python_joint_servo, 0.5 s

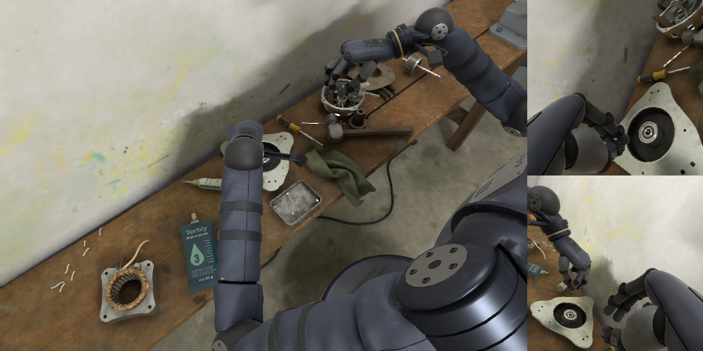R joints 15 29 -12 122 65 -65 -9, 480 -91 203, 15 48 -86, 63 62 46, 10, tips 15 34 125, 24 60 126, 7 59 126, -10 40 66, -22 39 60. L joints 28 35 -38 109 41 -60 -2, 540 116 92, 19 -4 -98, -70 69 -16, 0, tips 16 -47 122, 25 -52 126, 6 -52 124, -10 -42 57, -22 -41 52. Torso joints 628. Base. Camera 137 405 783, 41 -33 -85, -66 -75 -3
right.servo_j([0.265, 0.501, -0.212, 2.136, 1.130, -1.140, -0.166])
right.gripper.move(0.010)
right.move_thumb(0.015, 0.034, 0.125)
right.move_index(0.024, 0.060, 0.126)
right.move_middle(0.007, 0.059, 0.126)
right.move_ring(-0.010, 0.040, 0.066)
right.move_little(-0.022, 0.039, 0.060)
left.servo_j([0.483, 0.615, -0.657, 1.909, 0.718, -1.054, -0.030])
left.gripper.move(0.000)
left.move_thumb(0.016, -0.047, 0.122)
left.move_index(0.025, -0.052, 0.126)
left.move_middle(0.006, -0.052, 0.124)
left.move_ring(-0.010, -0.042, 0.057)
left.move_little(-0.022, -0.041, 0.052)
torso.move(0.628)
base.move(0.000, 0.000, 0.000)

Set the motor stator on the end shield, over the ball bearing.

right.gripper.move(0.011)
right.move_thumb(0.015, 0.033, 0.124)
right.move_index(0.023, 0.059, 0.126)
right.move_little(-0.021, 0.039, 0.060)
left.servo_j([0.195, 0.845, -0.386, 2.119, 0.553, -0.943, 0.229])
left.gripper.move(0.096)
left.move_thumb(0.015, 0.012, 0.123)
left.move_index(0.024, -0.105, 0.125)
left.move_middle(0.006, -0.106, 0.125)
left.move_ring(-0.010, -0.041, 0.063)
left.move_little(-0.022, -0.040, 0.058)
